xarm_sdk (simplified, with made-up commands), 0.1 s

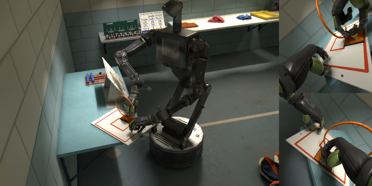R 537 21 767, 7 5 -100, 97 21 8, 28, tips 15 26 124, 24 69 126, 7 69 125, -10 40 66, -22 39 60. L 631 137 739, 26 -32 -91, -57 71 -41, 30, tips 15 -25 124, 24 -69 125, 6 -70 125, -10 -40 66, -22 -39 59. Base. Camera 1428 1037 1724, -59 -62 -51, -70 71 -6
right.set_servo_cartesian([536.8, 20.7, 766.8, 175.3, -1.7, 102.6])
right.set_gripper_position(247)
right.move_thumb(15.0, 25.7, 123.9)
right.move_index(24.2, 68.6, 125.7)
right.move_middle(6.5, 68.7, 124.8)
right.move_ring(-10.0, 39.9, 66.0)
right.move_little(-21.5, 39.1, 59.7)
left.set_servo_cartesian([630.7, 137.4, 738.7, -155.7, 0.3, -141.1])
left.set_gripper_position(264)
left.move_thumb(14.8, -24.6, 124.0)
left.move_index(24.0, -69.3, 125.3)
left.move_middle(6.5, -69.5, 125.0)
left.move_ring(-10.0, -40.3, 65.7)
left.move_little(-21.6, -39.1, 59.5)
base.move(0.0, 0.0, 0.0)

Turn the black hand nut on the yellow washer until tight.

right.set_servo_cartesian([538.4, 20.3, 767.7, 174.8, -0.9, 119.1])
right.set_gripper_position(169)
right.move_thumb(15.0, 29.7, 124.9)
right.move_index(24.2, 62.6, 125.7)
right.move_middle(6.5, 64.7, 125.8)
right.move_ring(-10.3, 39.9, 65.4)
right.move_little(-21.1, 39.1, 59.1)
left.set_servo_cartesian([628.1, 138.0, 729.5, -156.0, 0.2, -141.2])
left.set_gripper_position(380)
left.move_thumb(14.3, -11.3, 125.2)
left.move_index(24.0, -69.5, 125.3)
left.move_middle(6.4, -69.7, 125.1)
left.move_ring(-10.1, -40.4, 65.8)
left.move_little(-21.3, -39.1, 59.5)
